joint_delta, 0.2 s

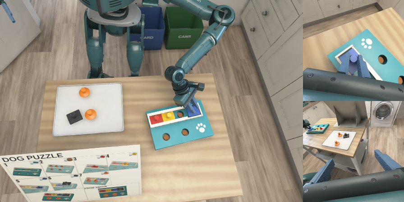R joints -32 42 74 131 -69 88 -31, 288 -392 243, 68 53 -51, 62 -79 0, 110. L joints 82 67 -99 105 -138 86 106, 490 457 71, 32 58 -75, 86 -51 -2, 20. Torso joints 373. Base. Camera 833 237 876, -41 3 -91, -8 99 7

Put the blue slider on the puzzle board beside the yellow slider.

L505490506476539505466480 B500500500
